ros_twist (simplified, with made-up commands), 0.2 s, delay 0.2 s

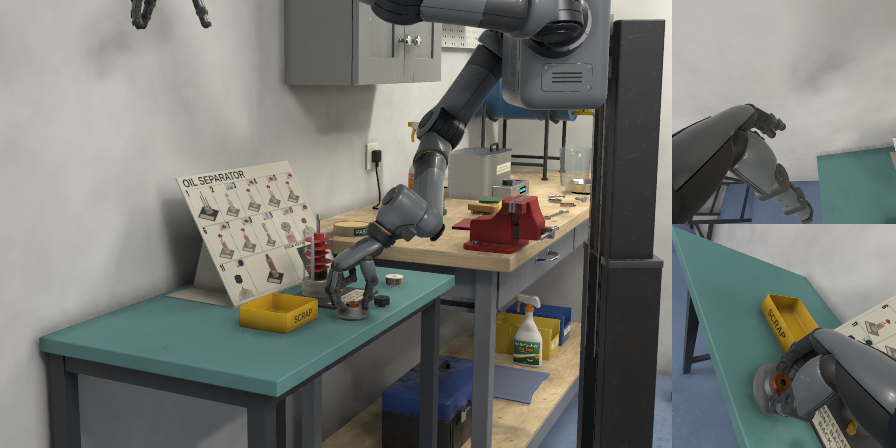R 468 135 29, 0 1 -100, 99 17 0, 31, tips 16 21 124, 26 70 125, 6 68 125, -14 42 57. L 798 216 581, 0 2 -100, -100 -1 0, 96, tips 17 13 122, 29 -106 123, 6 -107 125, -18 -107 121. Base. Camera 445 1897 502, 3 -98 -17, -100 -3 0

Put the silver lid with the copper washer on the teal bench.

right_twist: {linear: {x: 0.005, y: -0.004, z: 0.082}, angular: {x: 0.00, y: 0.00, z: 0.00}}
right_gripper: {position: 0.051}
right_thumb: {thumb_x: 0.000, thumb_y: -0.047, thumb_z: 0.000}
right_index: {index_x: 0.006, index_y: 0.050, index_z: 0.000}
right_middle: {middle_x: 0.000, middle_y: 0.051, middle_z: 0.000}
right_ring: {ring_x: -0.001, ring_y: -0.002, ring_z: 0.020}
left_twist: {linear: {x: 0.000, y: 0.000, z: 0.000}, angular: {x: 0.00, y: 0.00, z: 0.00}}
left_gripper: {position: 0.096}
left_thumb: {thumb_x: 0.000, thumb_y: 0.000, thumb_z: 0.000}
left_index: {index_x: 0.000, index_y: 0.000, index_z: 0.000}
left_middle: {middle_x: 0.000, middle_y: 0.000, middle_z: 0.000}
left_ring: {ring_x: 0.000, ring_y: 0.000, ring_z: 0.000}
cmd_vel: {linear: {x: 0.000, y: 0.000}, angular: {z: 0.00}}
